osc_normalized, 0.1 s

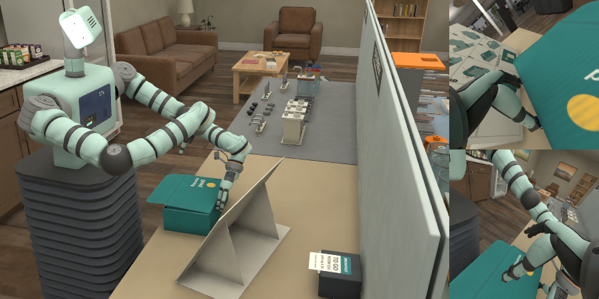R 412 29 268, -42 -2 -91, -15 99 4, 81, tips 13 -11 103, 18 89 104, 3 89 105. L 543 38 65, -18 -2 -98, -12 99 0, 81, tips 13 6 103, 18 -89 104, 3 -89 105. Base. Camera 985 -1224 878, -29 86 -41, 95 32 -1

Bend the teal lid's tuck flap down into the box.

[-0.015, -0.004, -0.029, 0.001, -0.029, 0.000, -1.00, 0.000, 0.000, 0.000, 0.000, 0.000, 0.000, 0.000, 0.000, 0.000, 0.000, 0.000, 0.000, 0.000, 0.000, 0.000, -1.00, 0.000, 0.000, 0.000, 0.000, 0.000, 0.000, 0.000, 0.000, 0.000, 0.000, 0.000, 0.000]
